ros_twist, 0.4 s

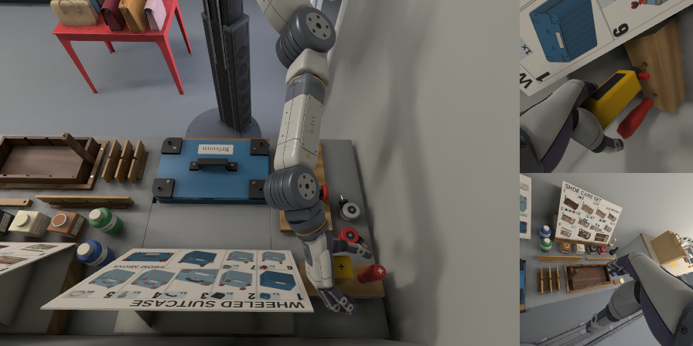R 446 68 466, 0 0 -100, 100 0 0, 96, tips 15 -12 123, 21 106 124, 4 106 125, -13 107 122, -28 104 102. L 444 863 192, -39 84 -37, -87 -20 45, 78, tips 15 -1 124, 21 -93 125, 4 -93 125, -13 -94 122, -28 -95 107. Base. Camera 618 762 723, -38 -30 -87, -63 78 1

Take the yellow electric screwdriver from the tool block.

right_twist: {linear: {x: 0.000, y: 0.000, z: 0.000}, angular: {x: 0.00, y: 0.00, z: 0.00}}
right_gripper: {position: 0.096}
right_thumb: {thumb_x: 0.000, thumb_y: 0.000, thumb_z: 0.000}
right_index: {index_x: 0.000, index_y: 0.000, index_z: 0.000}
right_middle: {middle_x: 0.000, middle_y: 0.000, middle_z: 0.000}
right_ring: {ring_x: 0.000, ring_y: 0.000, ring_z: 0.000}
right_little: {little_x: 0.000, little_y: 0.000, little_z: 0.000}
left_twist: {linear: {x: 0.000, y: 0.001, z: -0.098}, angular: {x: 0.00, y: 0.00, z: 0.00}}
left_gripper: {position: 0.078}
left_thumb: {thumb_x: 0.000, thumb_y: 0.000, thumb_z: 0.000}
left_index: {index_x: 0.000, index_y: 0.000, index_z: 0.000}
left_middle: {middle_x: 0.000, middle_y: 0.000, middle_z: 0.000}
left_ring: {ring_x: 0.000, ring_y: 0.000, ring_z: 0.000}
left_little: {little_x: 0.000, little_y: 0.000, little_z: 0.000}
cmd_vel: {linear: {x: 0.000, y: 0.000}, angular: {z: 0.000}}
